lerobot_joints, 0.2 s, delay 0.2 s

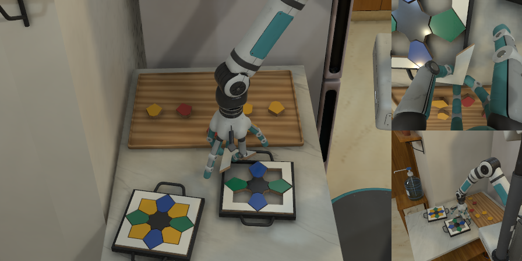R joints -27 37 108 -4 34 73, 523 223 55, 3 -3 -100, 73 -69 4, 28, tips 0 -21 146, 96 -31 142, 14 18 146, -14 19 146, -96 -31 141. Torso joints 675. Base. Camera 347 1320 1138, 17 -72 -67, -98 -20 -4
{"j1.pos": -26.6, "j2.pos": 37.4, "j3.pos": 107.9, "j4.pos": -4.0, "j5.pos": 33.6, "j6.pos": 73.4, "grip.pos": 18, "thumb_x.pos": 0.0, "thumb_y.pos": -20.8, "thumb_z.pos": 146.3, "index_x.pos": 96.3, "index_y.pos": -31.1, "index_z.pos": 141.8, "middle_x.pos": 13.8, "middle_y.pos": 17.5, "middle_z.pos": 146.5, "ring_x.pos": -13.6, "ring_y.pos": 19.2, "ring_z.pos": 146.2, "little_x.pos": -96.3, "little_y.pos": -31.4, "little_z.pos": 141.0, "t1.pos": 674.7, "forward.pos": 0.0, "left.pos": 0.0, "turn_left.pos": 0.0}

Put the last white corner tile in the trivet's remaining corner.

{"j1.pos": -28.4, "j2.pos": 38.3, "j3.pos": 107.9, "j4.pos": -3.7, "j5.pos": 32.7, "j6.pos": 70.5, "grip.pos": 9, "thumb_x.pos": 0.0, "thumb_y.pos": -15.9, "thumb_z.pos": 143.8, "index_x.pos": 96.3, "index_y.pos": -31.2, "index_z.pos": 141.7, "middle_x.pos": 11.5, "middle_y.pos": 14.1, "middle_z.pos": 144.7, "ring_x.pos": -11.2, "ring_y.pos": 16.3, "ring_z.pos": 144.6, "little_x.pos": -96.6, "little_y.pos": -31.6, "little_z.pos": 140.9, "t1.pos": 674.7, "forward.pos": -0.1, "left.pos": 0.0, "turn_left.pos": 0.0}
